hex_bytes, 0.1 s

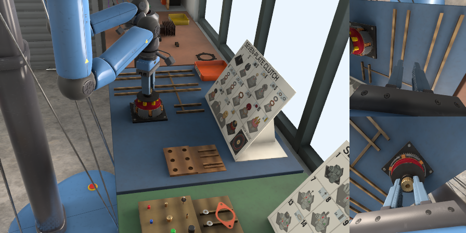R -70 592 1026, 0 100 0, -34 0 -94, 27. L -111 601 1255, 6 94 -34, -16 34 93, 24. Base. Camera 697, 3 57 82, 100 -4 0

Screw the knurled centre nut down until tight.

8008008008007FEA95FFF800800800800800800BEE800800800
